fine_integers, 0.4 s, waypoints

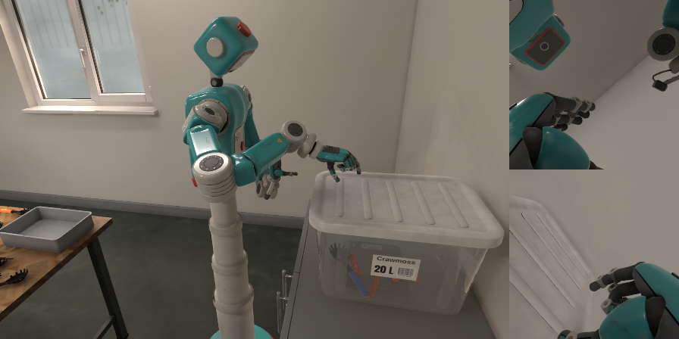R 400 -181 344, 42 1 -91, 91 3 42, 27, tips 10 6 82, 10 57 83, 4 29 49, -6 26 44, -14 26 39. L 237 -21 297, 87 -31 39, 42 2 -91, 63, tips 10 7 81, 13 -69 82, 3 -69 83, -8 -70 80, -18 -68 68. Camera 378 -898 681, -25 88 -41, 97 25 -5
39999,-18116,34397,19516,20101,4440,2729,980,557,8226,1017,5656,8266,405,2896,4888,-633,2634,4366,-1396,2610,3919,23700,-2088,29657,-6690,11328,-15276,6340,958,744,8106,1344,-6903,8222,257,-6943,8258,-829,-7010,8044,-1834,-6835,6777

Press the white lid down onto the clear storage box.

34282,-20484,36497,19529,20131,4408,3742,977,-160,8224,1016,6282,8266,386,2889,4941,-634,2636,4375,-1382,2611,3910,23626,-2124,29640,-6694,11326,-15274,6307,963,749,8104,1340,-6970,8234,263,-6876,8254,-820,-6922,8043,-1827,-6855,6779
